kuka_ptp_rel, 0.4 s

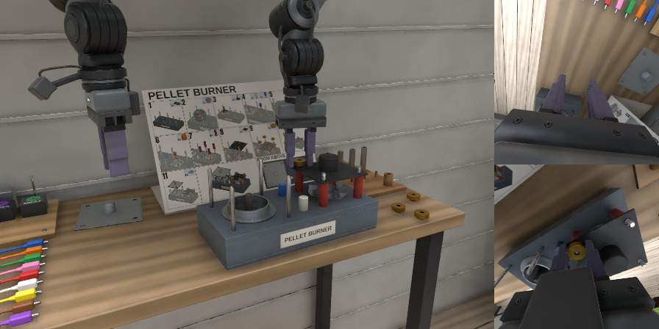R joints 86 11 -134 113 -48 -20 -156, 292 -86 131, 0 0 -100, -32 -95 0, 29. L joints 81 62 -122 132 -61 -29 70, 258 279 187, 0 0 -100, 99 12 0, 36. Torso joints 663. Base. Camera -367 312 373, 88 -37 -31, -40 -92 -3

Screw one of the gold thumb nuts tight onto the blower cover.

R: PTP_REL {A1 -6.71, A2 5.70, A3 8.73, A4 -0.95, A5 -8.20, A6 -3.50, A7 32.98}
R: GRIP(18.6)
L: PTP_REL {A1 -0.04, A2 -0.05, A3 0.00, A4 -0.09, A5 0.07, A6 -0.01, A7 -0.06}
